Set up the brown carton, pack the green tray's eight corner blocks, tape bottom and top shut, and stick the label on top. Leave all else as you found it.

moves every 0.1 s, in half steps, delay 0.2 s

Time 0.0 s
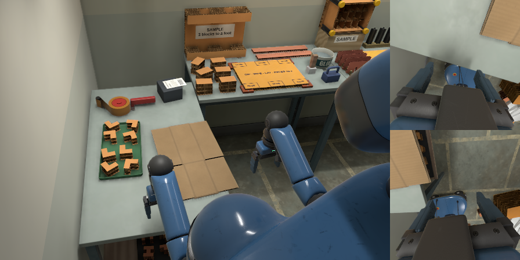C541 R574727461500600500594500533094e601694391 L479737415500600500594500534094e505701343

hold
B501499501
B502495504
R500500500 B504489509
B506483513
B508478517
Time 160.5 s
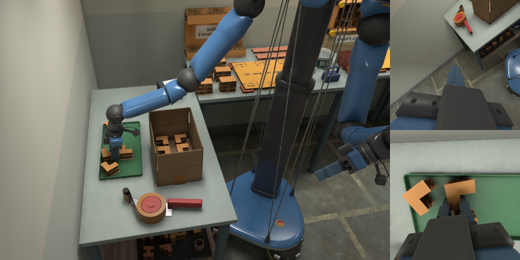C541 R417750493484599494465499594023e499672525 L595675406424565496540552575000e646686472

R526416479500470504500
R531424473499466506500
R533426469499464506500
R536430471499462506500
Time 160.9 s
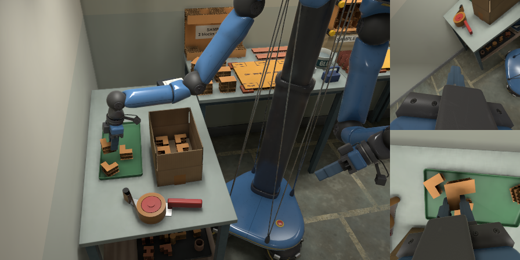C541 R421731490481598491451499587023e506677527 L595675407424565495540552575000e646686472

R539432470499462506500
R548438470499464506500
R555442469498464508500
R561450472498464508500
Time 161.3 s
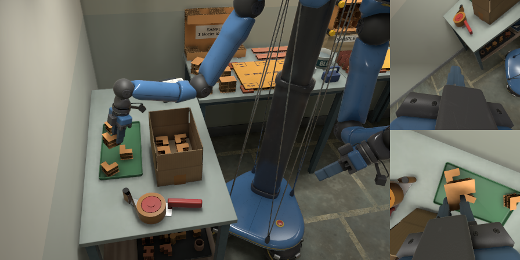C541 R429715483479597485429496571023e512680526 L595675406424565496540552575000e646686472

R567454473499464506500
R570456476499464506500
R572458480499464506500
R574458485499464506500
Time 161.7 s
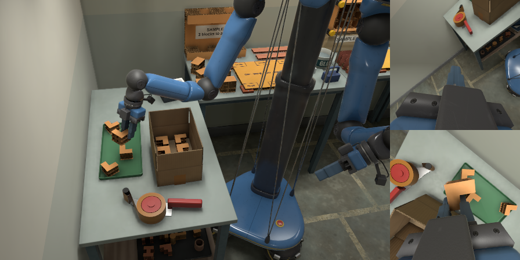C541 R443704477479595478413492549023e519683527 L595675407424565496540552575000e646686472

R574460490499464506500
R572472493497464510500
R573482496495464511500
R578496500496464509500
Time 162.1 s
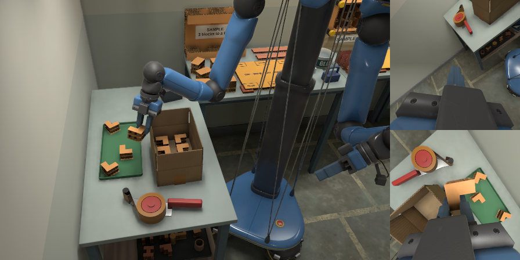C541 R460695474480594472404486523023e527686529 L595675406424565496540552575000e646686472

R580508506499464506500
R583516507502464505500
R576520508503466504500
R547514505502480501500
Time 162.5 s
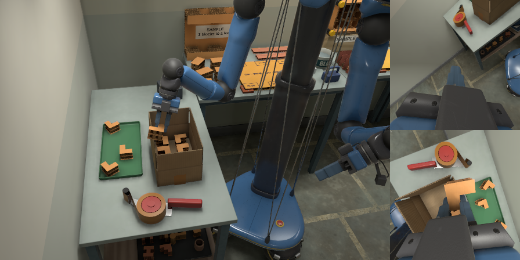C541 R477695475482592465402480496023e539689537 L595675407424565496540552575000e646686472

R514504503
hold
R498502499501500498500
R500508500
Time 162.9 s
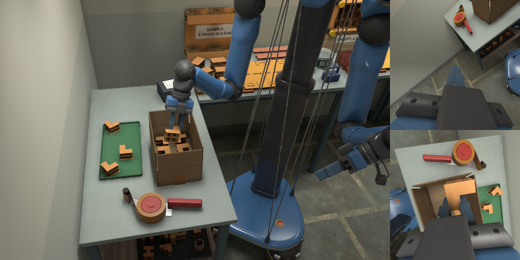C541 R486697476485592464404478484023e543690540 L596675407424565495540552575000e646686472

R502542501507498495500
R503580504512498488500
R505598504516498486500
R503600504516498486500
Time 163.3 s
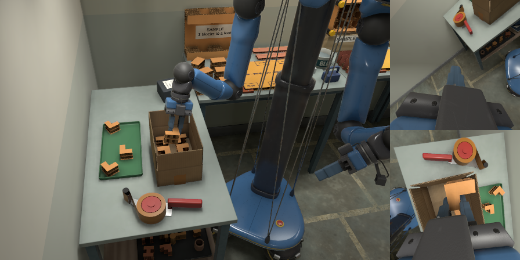C541 R486704476489594467403482482023e544690540 L595675407424565495540552575000e646686472

R503600504516498486500
R499596502515498487500
R482588491511498492500
R469582482506498496500
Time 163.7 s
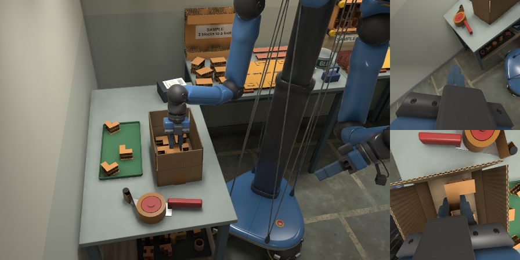C541 R486727477500598479402496479023e544690540 L595675407424565495540552575000e646686472

R474572485
R487562494
R496548498
R502536501500502500511
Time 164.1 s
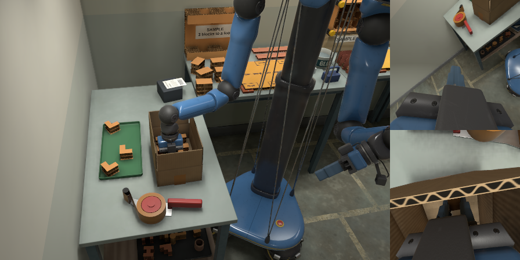C541 R481745474504599483402500478023e539689536 L595675406424565495540552575000e646686472

R502518501
hold
hold
hold
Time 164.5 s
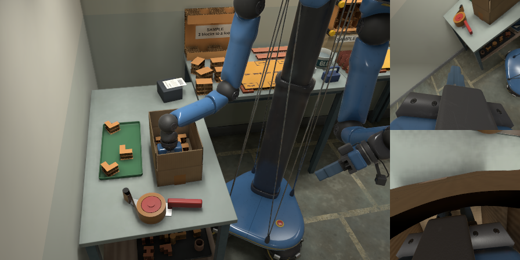C541 R481751474504599483402500479033e539689536 L596675407424565495540552575000e646686472

hold
R501456503
R506414505
R522406513
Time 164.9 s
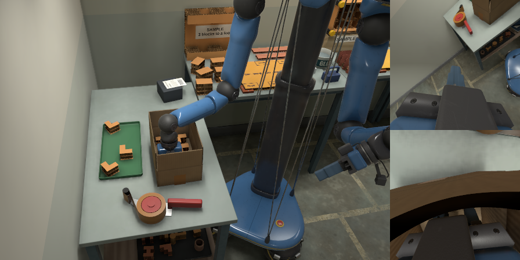C541 R481748474504599483402500479034e539689536 L595675406424565496540552575000e646686472

R535410519
R526406515
R511402505497500501500
R499400497488500510500
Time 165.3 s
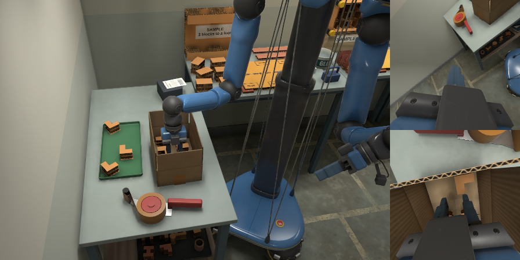C541 R486727477503599483402500479034e542690538 L596675407424565496540552575000e646686472

R490404493480504517511
R472416489481512515500
R452428485484520510500
R430448484490528506500
